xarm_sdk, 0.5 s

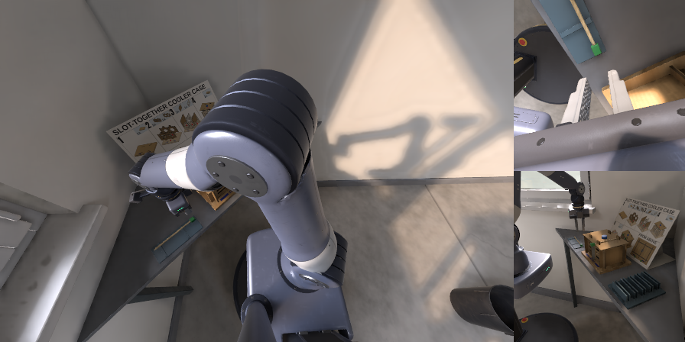R 239 376 921, 0 -1 -100, 85 53 -1, 25. Base. Camera 10 151 1486, 54 -3 -84, -5 -100 0
arm.set_servo_cartesian([238.7, 376.3, 921.4, -179.6, 0.7, 122.0])
arm.set_gripper_position(192)
base.move(0.0, 0.0, 0.0)

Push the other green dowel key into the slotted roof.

arm.set_servo_cartesian([231.4, 386.2, 870.6, -179.5, 0.4, 130.8])
base.move(0.0, 0.1, 0.0)
